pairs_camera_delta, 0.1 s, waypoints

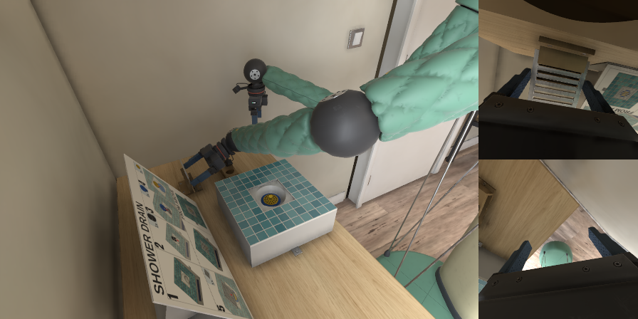R 76 -161 1053, 8 81 58, 19 -59 79, 110. L -175 50 897, -81 58 -3, 40 51 -76, 99. Base. Camera 611, -7 -81 -58

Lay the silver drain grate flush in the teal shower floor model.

R: position x=+0 y=+0 z=+0 rotation rx=+0.0 ry=+0.0 rz=+0.0 | L: position x=-3 y=-11 z=-9 rotation rx=+0.0 ry=+0.2 rz=-0.2 grip=-8 | base forward=+0 left=+0 turn_left=+0.0
